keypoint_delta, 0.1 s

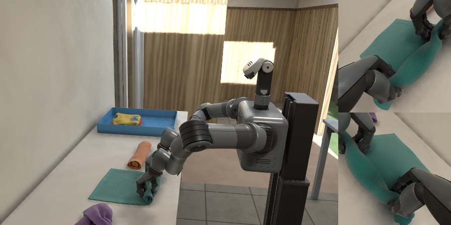R -47 775 1361, 17 98 -3, -98 17 -13, 14, tips 16 31 123, 25 62 124, 6 61 125, -14 61 121. L -67 775 1191, 18 98 -3, 90 -18 -41, 12, tips 17 -34 123, 25 -62 125, 6 -62 124, -13 -57 121. Base. Camera 1605, 1 30 95, 100 -3 0

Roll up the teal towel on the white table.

R485501502523491496534496497t501503500i500499500m500499499r500500500 L485501502522491498532496494t500498499i500501500m500500499r500500500 B500500500
